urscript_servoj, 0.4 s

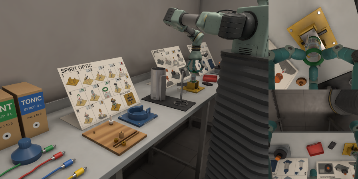R joints -18 128 21 111 -83 91 93, 393 -383 371, 0 0 -100, 0 100 0, 142, tips 0 -82 147, 71 41 147, -71 41 147. L joints 99 17 -118 98 -106 75 -94, 483 60 130, 0 0 -100, -87 -50 0, 32, tips 0 26 132, 21 -12 132, -20 -11 132. Torso joints 479. Base. Camera -671 910 458, 90 -31 -32, -33 -94 -1
servoj([-0.3124, 2.2342, 0.3645, 1.9411, -1.4563, 1.5924, 1.6262]) # right
rq_move(0) # right
set_thumb([0.000, -0.082, 0.147]) # right
set_index([0.071, 0.041, 0.147]) # right
set_middle([-0.071, 0.041, 0.147]) # right
servoj([1.7331, 0.3042, -2.0616, 1.7168, -1.8418, 1.3092, -1.6327]) # left
rq_move(197) # left
set_thumb([0.000, 0.026, 0.132]) # left
set_index([0.021, -0.012, 0.132]) # left
set_middle([-0.020, -0.011, 0.132]) # left
set_torso([0.479])
set_base([0.000, 0.000, 0.0000])

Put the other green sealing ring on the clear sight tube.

servoj([1.6932, 0.2977, -2.0763, 1.6997, -1.8688, 1.2807, -1.6170]) # left
rq_move(200) # left
set_thumb([0.000, 0.025, 0.132]) # left
set_index([0.020, -0.012, 0.131]) # left
set_middle([-0.019, -0.011, 0.132]) # left
set_base([0.000, 0.000, 0.0002])
